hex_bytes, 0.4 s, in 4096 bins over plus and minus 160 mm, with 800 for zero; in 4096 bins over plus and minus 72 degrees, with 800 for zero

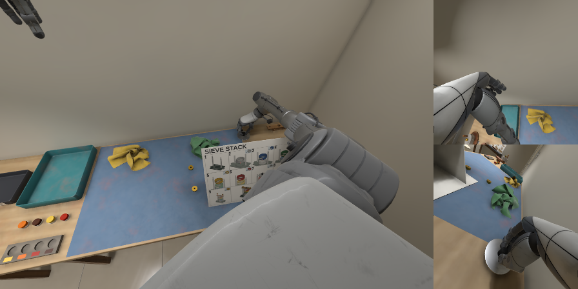R 174 752 683, 0 100 0, -100 0 -5, 11, tips 17 38 133, 24 66 135, 7 64 135, -11 60 132. L -395 113 425, 0 100 0, 69 0 -73, 104, tips 9 10 133, 25 -112 135, 6 -113 135, -11 -113 131. Base. Head -43 52. Camera 783, 0 79 62, 100 0 0

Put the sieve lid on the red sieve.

82476D5D1801804836FFF80280D7FB8008008008007F47FA800800800800800800800800800000800800800800800800800800800800800800800800800800800
